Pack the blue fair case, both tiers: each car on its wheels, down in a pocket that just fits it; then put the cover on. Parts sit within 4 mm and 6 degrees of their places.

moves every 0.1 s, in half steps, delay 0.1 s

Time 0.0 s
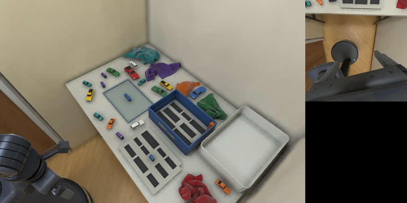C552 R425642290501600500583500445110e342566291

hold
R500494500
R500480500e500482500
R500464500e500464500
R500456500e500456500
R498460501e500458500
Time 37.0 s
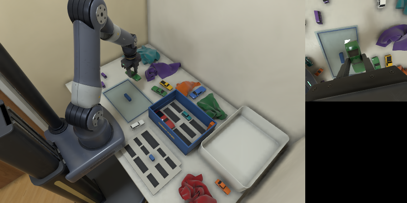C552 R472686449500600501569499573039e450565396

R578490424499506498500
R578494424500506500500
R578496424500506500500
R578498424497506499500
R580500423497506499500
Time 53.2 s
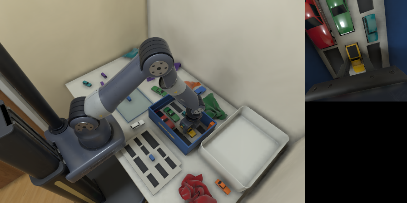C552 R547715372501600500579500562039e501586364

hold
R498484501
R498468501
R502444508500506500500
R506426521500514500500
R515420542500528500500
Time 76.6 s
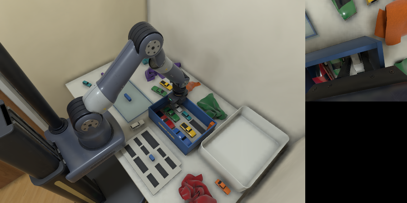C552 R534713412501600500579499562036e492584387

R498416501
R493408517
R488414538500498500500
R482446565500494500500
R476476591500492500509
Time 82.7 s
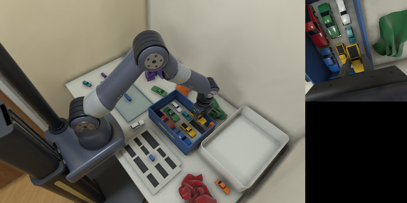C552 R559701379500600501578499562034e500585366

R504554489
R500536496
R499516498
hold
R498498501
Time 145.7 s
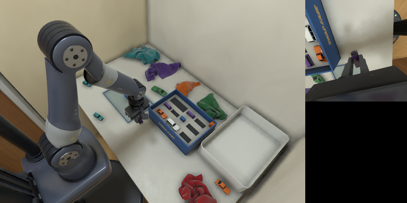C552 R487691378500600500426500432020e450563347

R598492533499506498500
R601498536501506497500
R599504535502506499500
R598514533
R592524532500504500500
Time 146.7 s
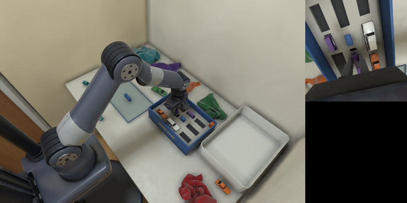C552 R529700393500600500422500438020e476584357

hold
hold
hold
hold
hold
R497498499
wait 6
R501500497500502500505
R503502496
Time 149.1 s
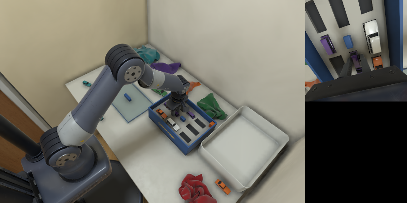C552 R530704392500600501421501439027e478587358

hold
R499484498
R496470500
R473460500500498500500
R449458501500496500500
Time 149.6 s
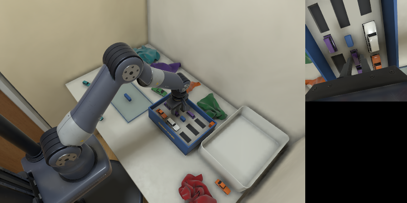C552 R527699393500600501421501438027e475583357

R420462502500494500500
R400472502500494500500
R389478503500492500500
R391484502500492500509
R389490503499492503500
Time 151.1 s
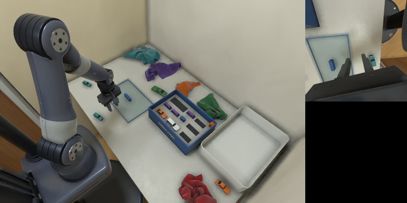C552 R443693396500600500436500423036e431561356

R399540504501492502500
R417554504501494502500
R434566502501494502500
R462556501
R484540499
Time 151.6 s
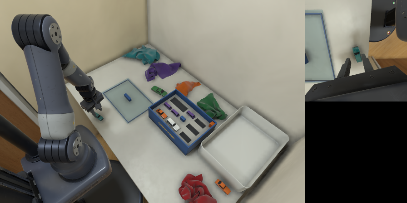C552 R420707397500600500441501419036e420567369

R497518499
R500506500
R500500500500500500500
hold
hold
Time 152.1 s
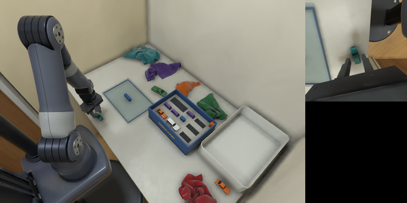C552 R419711397500600500441500419036e419571375

hold
hold
hold
R504500498
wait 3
R501506497
R503514496
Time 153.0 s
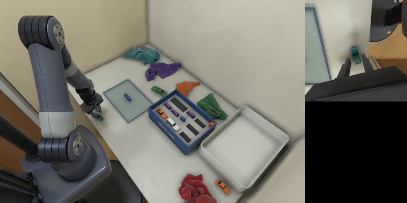C552 R419712397500600501441500419036e419571375

R504520498500502500500
R504522498
R502520499
R502514499
hold
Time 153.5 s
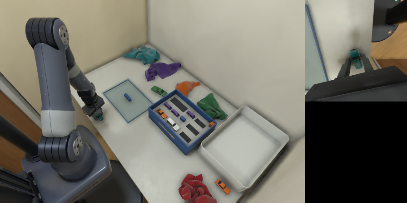C552 R420717397500600500440500420036e420575380

hold
R501500497500502500465
hold
hold
hold
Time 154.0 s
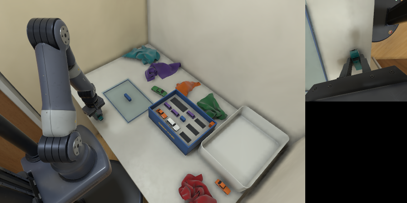C552 R420717397500600500440500420025e420576381

hold
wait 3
R502486499
R505468497
R518444491
R536426486500502500500
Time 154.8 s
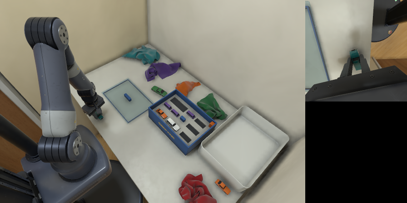C552 R420714397500600500440500420025e420573378

R554424479500504500500
R570432474500504500500
R583444469500506500500
R591454467499506498500
R595464467499506498500
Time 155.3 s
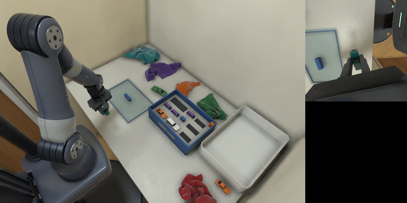C552 R436695392499600501437500422025e428560356

R597472466499506498500
R599480465499506498500
R603484464499506498500
R604488465497506499500
R602490466497506499500
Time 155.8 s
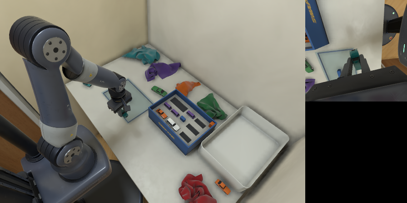C552 R466687381499600501432500427025e439558344

R601494464499506498500
R603496464499506498500
R603498464499506498500
R604500465499506498500
R602504466499508498500
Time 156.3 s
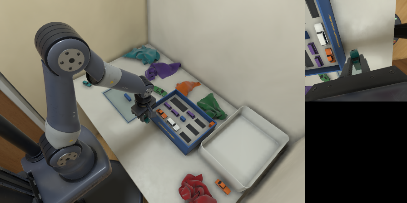C552 R491686373500600501428500430025e449561342

R602506466500508500500
R601508464500506500500
R603512464499506498500
R601518464499506498500
R595526467499506498500
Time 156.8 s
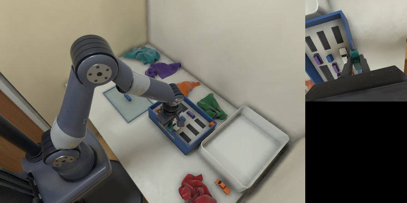C552 R520688363499600501424500435025e465568340

R582538472499506498500
R563548479
R535546489
R509532495
R499516498
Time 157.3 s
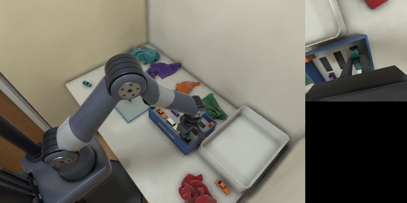C552 R539698356500600500421500438025e481581339

hold
hold
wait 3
R496498502
hold
hold
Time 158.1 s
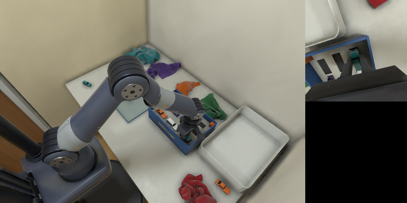C552 R539700357500600500421500438025e482582339

hold
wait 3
R500500496502502499505
R502504495
R500506496
R499510498
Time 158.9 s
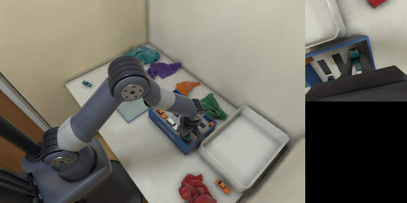C552 R539701356500600501421501439025e482582339

R499510498
R500510500
hold
R497502499500500500510
R497502499502500499506
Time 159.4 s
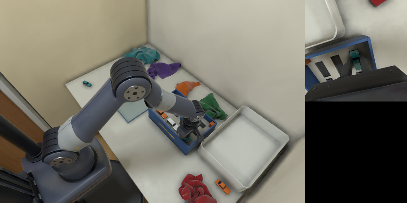C552 R540703356501600501421501439025e483583339

hold
hold
hold
hold
R499484498
R501466497500502500500
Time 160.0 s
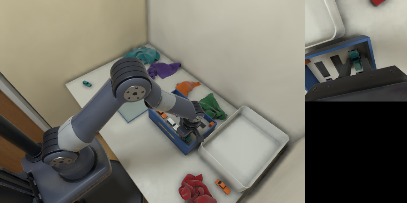C552 R539703356501600501421501439031e483583339

R505444488500508500500
R512434476502518499500
R532442448504540498500
R549464424505560497540
R556484411507570496540
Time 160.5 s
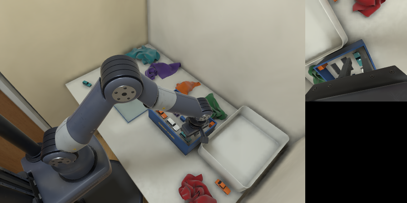C552 R545689348502600503409503458031e479577334

R556498411507572496540
R558506410507572496538
R558512410510570497500
R557518408510570497500
R555524409511570499500
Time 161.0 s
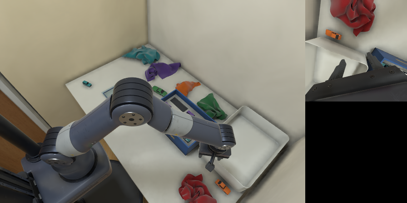C552 R563691320509599508406506533077e487585317

R552532417511566499500
R550544421509562500500
R540560437509548500500
R527570457506534499500
R512558480502518499500
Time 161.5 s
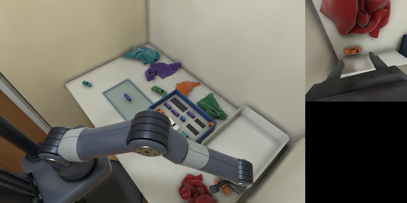C552 R575705301513598512434499576079e497601306

R502538495
R498516501
hold
hold
hold
hold
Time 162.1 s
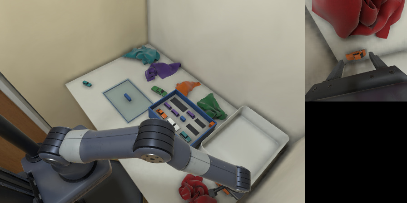C552 R576711300514598511436500577079e499605305

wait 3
R498506501
R500512500501500497500
R500514500
R500514500
R501518502
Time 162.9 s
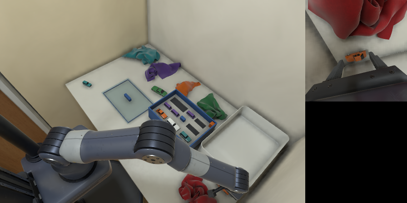C552 R576713300514598512436500577079e499606305

R502522504
R502520504
R501514502
R500506500
hold
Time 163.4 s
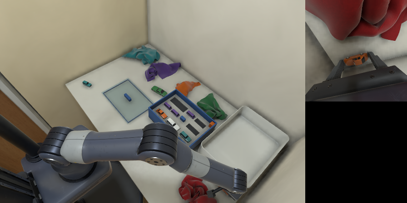C552 R577719301515598512436500577079e501610305

hold
R498498501500500500460
R498498501500500500460
R498498501500500500460
R498498501500500500490
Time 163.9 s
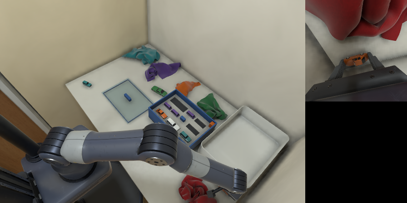C552 R577719301514598512436500577069e501610305

R497498499500500500490
R497498499500500500490
hold
R498498501
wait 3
R496484502
R494466501
R483438506
R466420513
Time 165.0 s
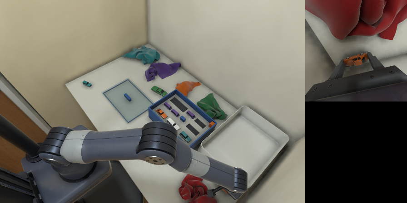C552 R576715301514598512436500577069e500607306

R442422523
R421438529
R408466536
R399486540
R396494542
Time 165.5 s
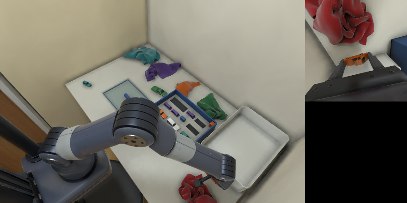C552 R557698309515598512436501577069e484582311

R395494540
R398504538
R403520538499500503500
R416546534
R430568526
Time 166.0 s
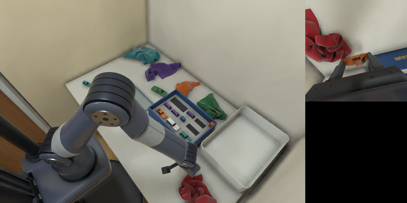C552 R529701320514598511436501577069e475573316

R454572516
R474562511
R487544505
R494528501500500500504
R497514499
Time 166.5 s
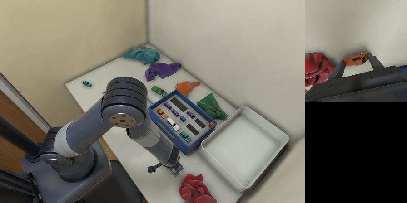C552 R520717323514598511436500577069e483581317

R500502500502500499510
hold
R499498498500500500500
hold
hold
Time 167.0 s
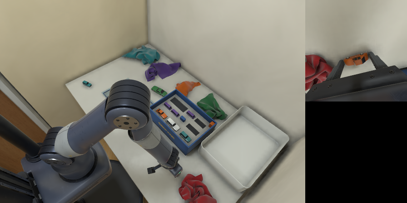C552 R520719323514598512436500577079e484581317

hold
R498486501
R498470501500496500500
R500450500496482500500
R499436498493468499500
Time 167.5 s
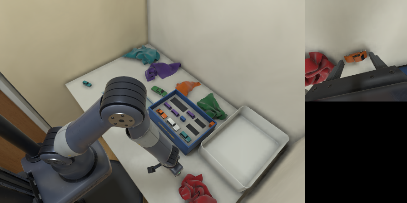C552 R520714323513598512434500575079e481579317

R500446500490450498500
R500464500488436499500
R500482500489430501500
R498494501489428501500
R500502500489430501500
